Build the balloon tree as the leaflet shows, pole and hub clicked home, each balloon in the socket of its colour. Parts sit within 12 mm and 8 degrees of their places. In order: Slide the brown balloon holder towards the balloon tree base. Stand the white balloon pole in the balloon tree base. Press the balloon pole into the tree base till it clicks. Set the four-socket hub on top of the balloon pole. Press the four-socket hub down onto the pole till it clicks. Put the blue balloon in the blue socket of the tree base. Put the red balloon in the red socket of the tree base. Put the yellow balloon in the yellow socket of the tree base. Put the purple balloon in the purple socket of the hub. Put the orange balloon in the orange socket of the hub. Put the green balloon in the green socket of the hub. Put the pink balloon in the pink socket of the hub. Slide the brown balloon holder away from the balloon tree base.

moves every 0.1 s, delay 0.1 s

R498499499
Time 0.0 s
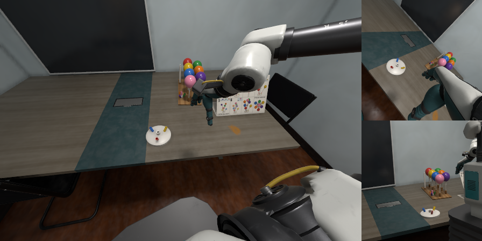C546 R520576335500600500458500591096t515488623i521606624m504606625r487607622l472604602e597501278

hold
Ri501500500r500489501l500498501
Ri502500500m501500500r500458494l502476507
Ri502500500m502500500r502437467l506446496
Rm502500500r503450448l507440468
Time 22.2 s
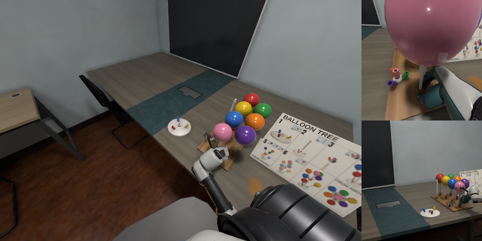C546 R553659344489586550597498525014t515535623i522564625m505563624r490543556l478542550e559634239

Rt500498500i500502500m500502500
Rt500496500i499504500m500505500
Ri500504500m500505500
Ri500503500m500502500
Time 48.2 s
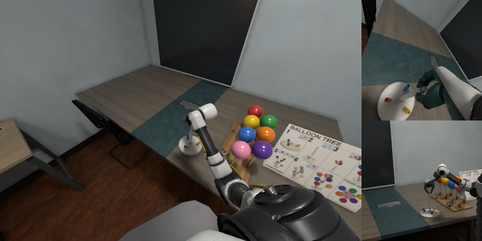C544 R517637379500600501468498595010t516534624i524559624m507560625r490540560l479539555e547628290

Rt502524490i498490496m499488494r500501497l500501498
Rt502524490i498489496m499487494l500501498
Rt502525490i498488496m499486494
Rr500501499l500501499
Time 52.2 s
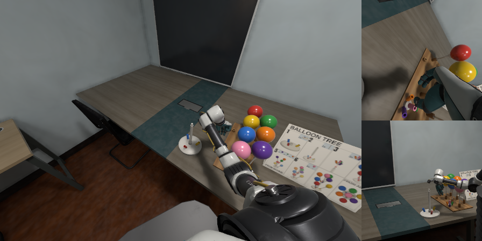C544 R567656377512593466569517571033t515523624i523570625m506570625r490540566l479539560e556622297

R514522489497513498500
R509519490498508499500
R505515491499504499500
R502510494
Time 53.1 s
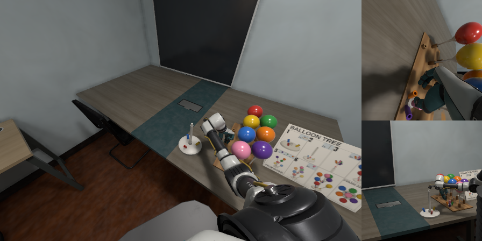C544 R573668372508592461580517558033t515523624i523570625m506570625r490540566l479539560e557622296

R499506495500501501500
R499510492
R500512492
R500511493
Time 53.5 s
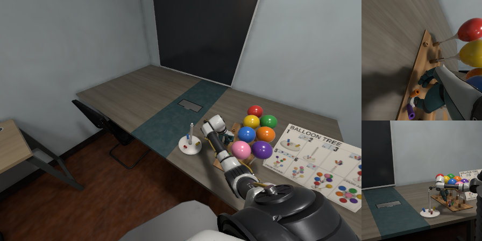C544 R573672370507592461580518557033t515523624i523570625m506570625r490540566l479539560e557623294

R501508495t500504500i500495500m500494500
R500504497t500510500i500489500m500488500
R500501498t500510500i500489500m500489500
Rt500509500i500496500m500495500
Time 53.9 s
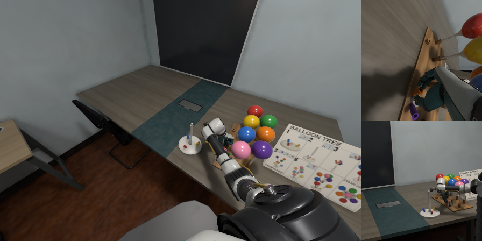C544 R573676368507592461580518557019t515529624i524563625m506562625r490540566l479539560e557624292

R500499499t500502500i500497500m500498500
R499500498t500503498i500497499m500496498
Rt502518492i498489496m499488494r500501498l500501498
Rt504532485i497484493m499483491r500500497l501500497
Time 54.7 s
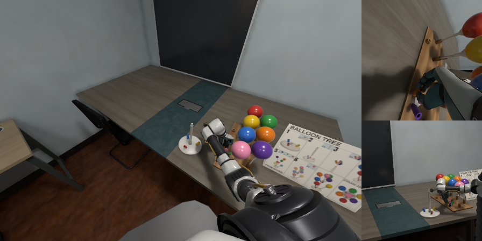C544 R573676368507592461580518557005t516536622i524557624m505556624r490540562l479540556e557625292

R500493499t501521491m501490495r500500497l500500498
R499488500501499500500t501519493i497489496m500491496l500500498
R497481502501498500500t501518493i497490496r500501498l500501498
R493476506501496500500t501516494m500492496r500501498l500501498
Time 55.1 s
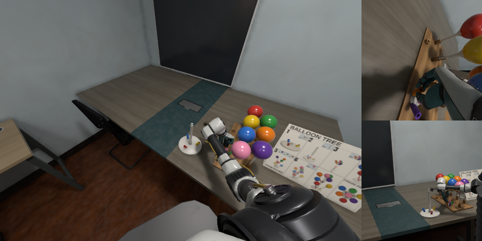C544 R573674368507592461580518558006t516536623i524558625m506556625r490540558l479540553e558624292

R485474514502491501500i498491497m500492496
R478475522503487501500t501515495r499501499l500501499
R474476526503484502500
R473475528503482502500t501515495m500493496r500501499
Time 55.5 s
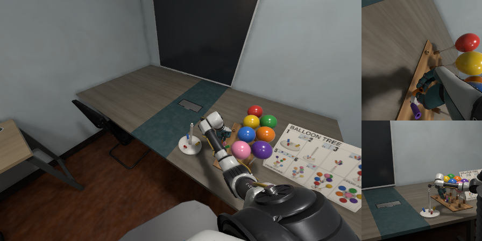C544 R567664375511593465571517569007t516535623i524557625m506556625r490541557l478541551e555623295

R475473526503481502500t501514495i498492497r500502499
R477471524503481501500
R480468522503482501500m500493497
R481464520503482502500t501516494
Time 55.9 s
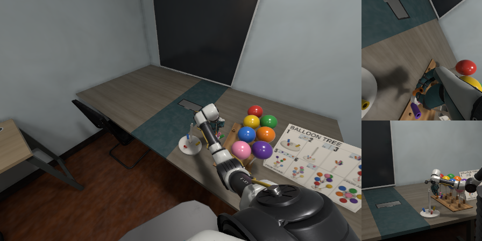C544 R558655385517594472552516584007t516535623i524557625m506556624r490543556l478542551e549621300

R482461517503481502500
R482461516503481501500i498491497m499492496
R479461515503481500500
R475463514502481500500
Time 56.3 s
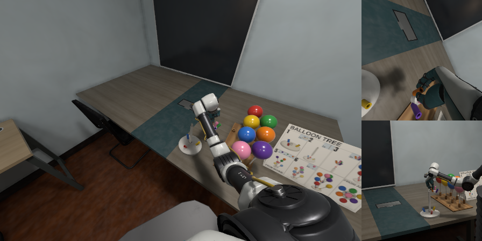C544 R550638394522596482525513596007t515535623i524557625m506557625r490543556l478542551e546617305

R469469514501482499500
R462475513501482499500
R455480507500481498500
R453483499500482497500t502514495
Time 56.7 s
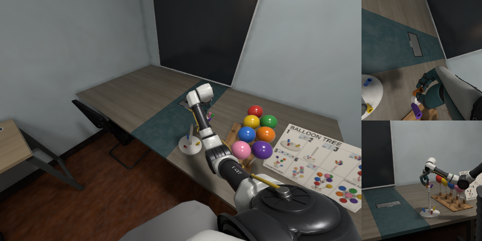C544 R536627401527596490499511599007t515535623i524557625m506557625r490543556l478542551e538612311

R453482486499483496500
R457481475499484496500
R463479466499485496500
R469480462499487496500t502517494i497490496m500492496
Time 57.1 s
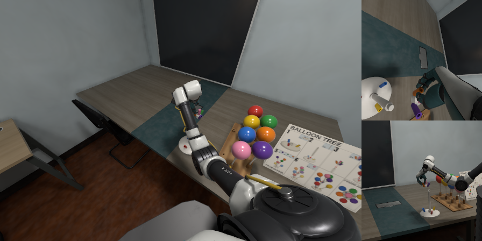C544 R519620395534594496475513596007t515535623i524557625m506556624r490543556l478542551e524612310

R476483464499489496500t502520492i497489495m500490495
R482490470499492497500t502522490i497487494m500489494
R489500481499495499500t503523490
R495508491t503525489i497486494m499488494
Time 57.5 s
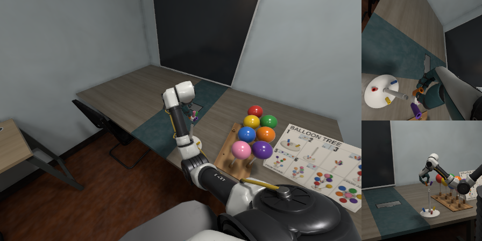C544 R510615382539592501462515591007t515536623i524557625m506557624r490543556l478542551e514615303

R499509497t503526488i497485494m499487493
R500506498499500499500
R499502499t502518492i498489495m501491495
R499500499t501514495i498490496m501492496
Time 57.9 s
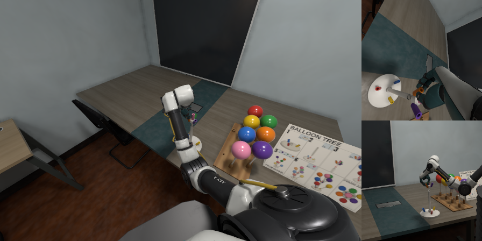C544 R509618381540592500461516591006t515536623i524557625m505556624r490543556l478542551e513617300

Rm500493496
Ri498491497
hold
Rt502517494m500492497
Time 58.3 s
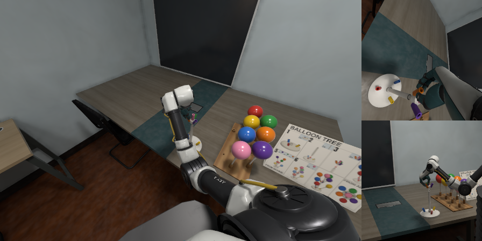C544 R509619381540592500461516591007t515535623i523557625m506556624r490543556l478542551e514617300

Rt503519493i498490496m500491496
R499499498501502499500
R499499498502504498500
R499499498503505497500
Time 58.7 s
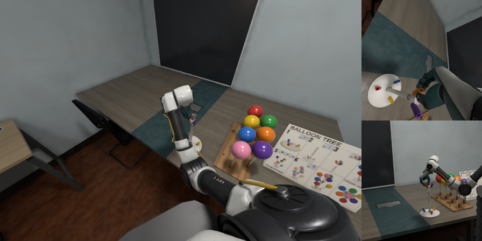C544 R509619381540591500463516592007t515535623i523557625m506557625r490543556l478542551e513617300

R499499498503505497500t502517494
R499500499502505497500
R499500499502505497500
R499500499502504498500t502517494i498491496m500492496
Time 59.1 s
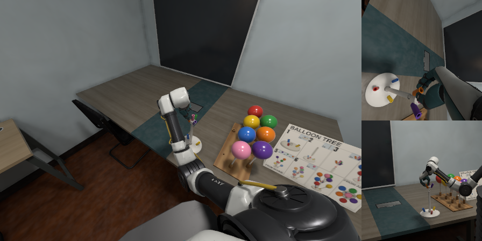C544 R509619381544590500470514594007t515535623i523557625m506556625r490543556l478542551e511618298

R499501499502503498500
R500502499t502516494
R500504498t502517494
R500503499
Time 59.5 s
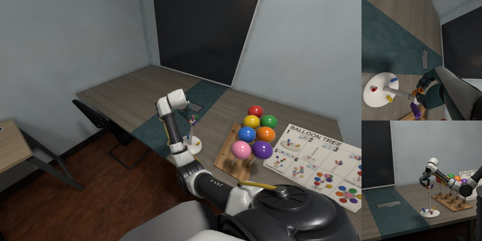C544 R509621381546589500474513596007t515535623i523557624m507556625r490543556l478542551e509618296

R500501500t502519492i498490496m499491495
R499500500t502520492
R498500499i498489496
R497500497t502522491i498488495m499489494
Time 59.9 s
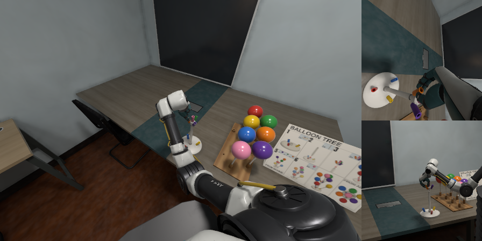C544 R509622381546589500474513596007t515535623i524557624m506556624r490543556l478542551e510619296

R498500496
R501500496i497488495
R502500498t503521492m500490495
R501502499
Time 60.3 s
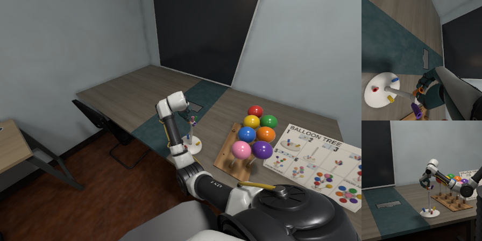C544 R509623381546589501474513596006t515535623i524557624m506556624r490543556l478542551e510619295

R499504500500501500500
R499504499t503520492i498489496
R499500499
Rt502518493m499491496
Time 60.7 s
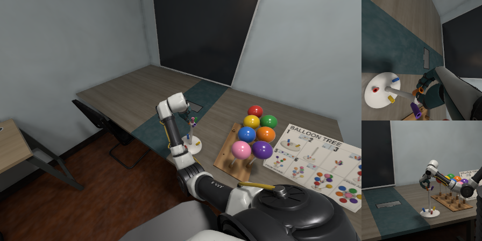C544 R509625381546589500475513596007t516535623i524557624m506556624r490543556l478542551e510620295

Ri497490496
Rt501513495i498492497m500494497
Rt501505499i500497499m501498499
Rt500499500i501501500m501501500
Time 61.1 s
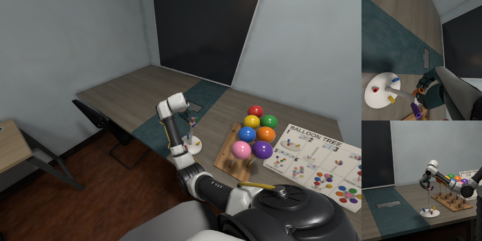C544 R509625381546589500475513596007t515535623i524557625m506556625r490543556l478542551e510620295

Rt500497500i500503500m500503500
Rt500496500i500505500m500505500
Rt500494500i500507500m500508500r500498504l501498502
Rt500496501i500505501r500499503l501497503
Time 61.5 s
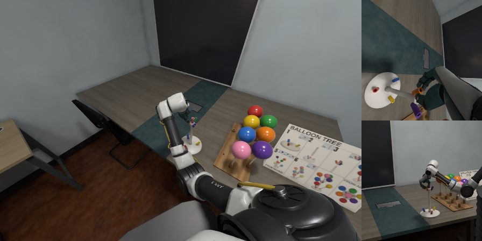C544 R509624381546589500475513596015t515531623i524561625m506561625r490543556l478542551e510620295

Rr500498507l500498506
R499498499t500495500i499505500m500505500r500499504
R497494499t500496500l500500503
R495489499r500500502l501500502
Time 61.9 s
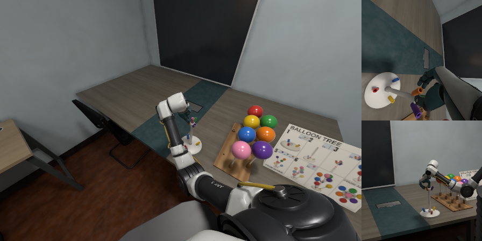C544 R509624381546589500475513596027t515526624i524567625m506568625r490541562l478539557e510620295

R496486499500500503500i500502500r500500502
R500487500501500507500r500500502l500500502
R505487503502500512500r500500502l500500501
R508488504501500516500
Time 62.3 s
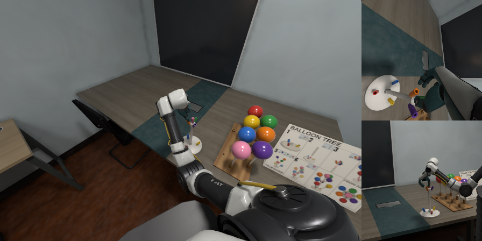C544 R508620381542591500474511596032t515524624i524570625m506570625r490541564l479539559e510618297

R510489504501500519500
R510490503501500519500
R510491502500500517500
R510493502499500515500
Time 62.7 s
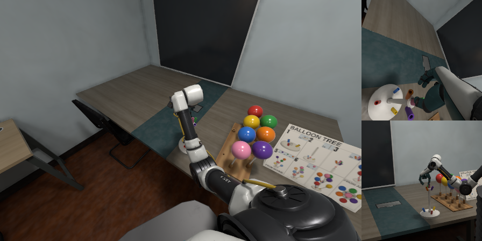C544 R511616384516599502472502596032t515524624i524570625m506570625r490541566l479539559e522619301

R509495502499500511500
R508496502499500508500
R506497501499499504500
R503497500
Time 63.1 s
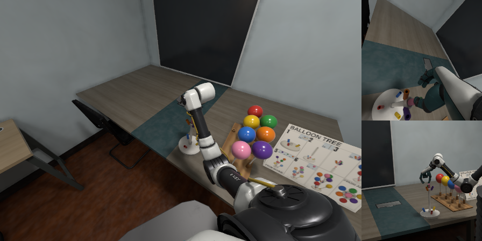C544 R514615385501600500472500596032t515524624i524570625m506570625r490541566l479539559e536619304

R501497500500500501500
R500498499
hold
hold
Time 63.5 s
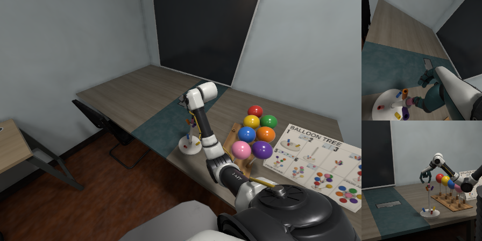C544 R515615385500600500472500596032t515524624i524570625m506570625r490541566l479539559e539618305

hold
R499502499
R499505499
R499507498
R499507498
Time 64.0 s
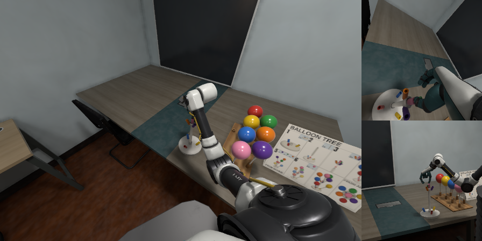C544 R515616385500600500472500596032t515524624i524570625m506570625r490541566l479539559e539619304

R499511498
R499515499t501499501
R500518500t501498501
R500521500
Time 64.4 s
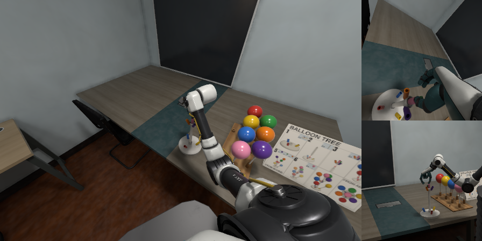C543 R515617386500600501472499596030t514525623i524570625m506570625r490541566l479539559e540619305

Rt502496502
hold
Rt502495502
Rt502495502
